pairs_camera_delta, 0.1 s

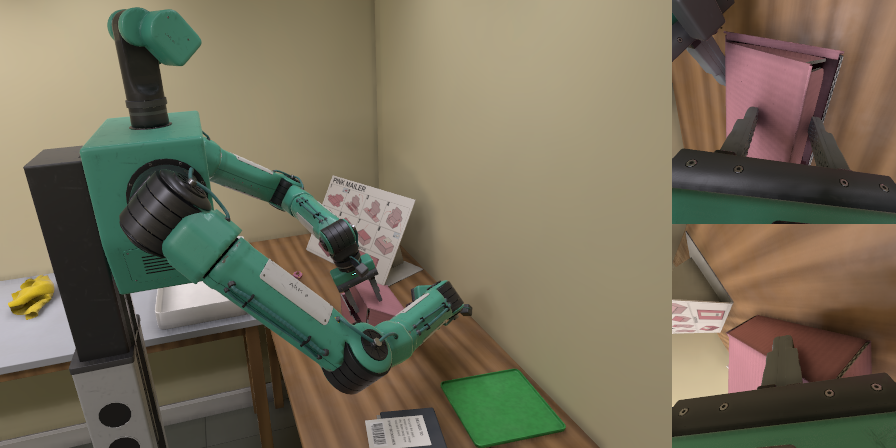R 204 246 1362, -23 34 91, 9 94 -33, 0. L 82 206 1332, 38 84 40, -90 43 -5, 57. Base. Camera 807, -5 -93 -37

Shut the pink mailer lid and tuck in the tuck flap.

R: position x=+0 y=+0 z=+0 rotation rx=+0.0 ry=-0.1 rz=+0.0 | L: position x=-8 y=+13 z=+4 rotation rx=-1.2 ry=-1.7 rz=+4.3 grip=+10 | base forward=+0 left=+0 turn_left=+0.0
